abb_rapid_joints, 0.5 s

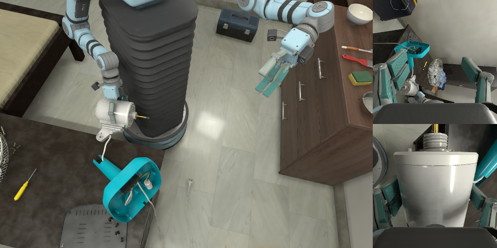R joints -28 14 128 -1 -77 -40, 263 -292 96, 40 -17 -90, 66 -63 41, 105. L joints 77 2 37 66 -89 17, 613 22 501, 22 -90 -38, -6 -40 91, 96. Torso joints 410. Camera 805 -392 966, -36 32 -88, 54 83 9
T_ROB_R: MoveAbsJ [-27.7,13.8,127.6,-1.0,-77.3,-39.6], vmax, fine, tool0;
T_ROB_R: g_MoveTo 105.4;
T_ROB_L: MoveAbsJ [76.6,2.2,37.1,65.6,-88.6,17.5], vmax, fine, tool0;
T_ROB_L: g_MoveTo 95.8;
Set_torso [410.5];

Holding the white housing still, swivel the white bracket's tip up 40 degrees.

T_ROB_R: MoveAbsJ [-16.5,7.2,124.1,-4.3,-86.2,-34.1], vmax, fine, tool0;
T_ROB_R: g_MoveTo 95.9;
T_ROB_L: MoveAbsJ [76.0,2.3,38.5,65.7,-89.0,18.1], vmax, fine, tool0;
